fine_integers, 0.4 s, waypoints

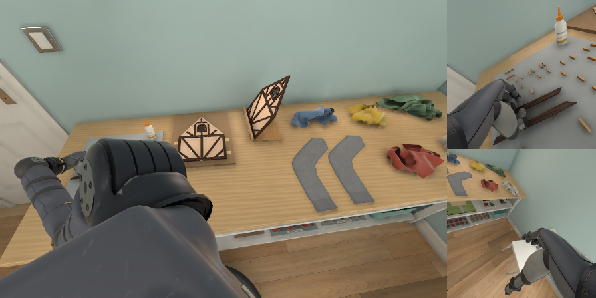R 324 -487 408, 0 0 -100, 100 0 0, 96, tips 15 -12 123, 21 106 124, 4 106 125, -13 107 122, -28 104 102. L -103 724 13, 19 -3 -98, -45 -89 -6, 0, tips 18 -35 106, 19 -55 108, 7 -44 69, -10 -41 61, -22 -40 55. Base. Head 55 50. Camera 94 63 653, 37 52 -77, 82 -58 0
32397,-48734,40848,-22212,-22214,4,9600,1493,-1205,12306,2111,10566,12424,395,10633,12532,-1255,10669,12163,-2816,10436,10223,-10325,72435,1255,-30278,7318,-3051,0,1778,-3452,10622,1909,-5526,10806,675,-4351,6883,-970,-4085,6118,-2153,-4002,5541,0,0,0,9564,8736

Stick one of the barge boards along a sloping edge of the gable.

32394,-48723,40867,-22212,-22215,5,9600,1492,-1200,12307,2112,10562,12425,393,10631,12533,-1256,10666,12164,-2816,10434,10224,-6611,70965,5392,-30503,5978,-3141,0,1775,-3670,10560,1950,-5252,10673,671,-4362,6908,-978,-4060,6108,-2123,-4001,5561,0,1,-8,9393,8714
